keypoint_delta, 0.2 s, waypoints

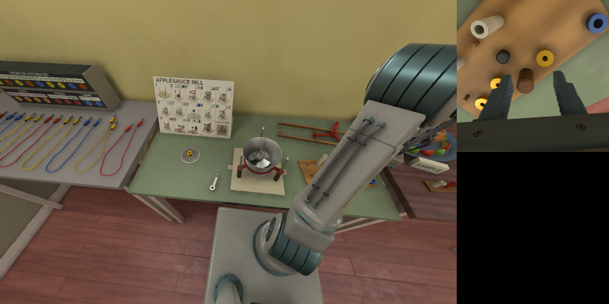R 541 543 313, -1 100 0, 84 1 -55, 46. Base. Camera 651, 0 81 59, 100 0 0

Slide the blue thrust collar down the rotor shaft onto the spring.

R552520493500500500500500500 B500500500
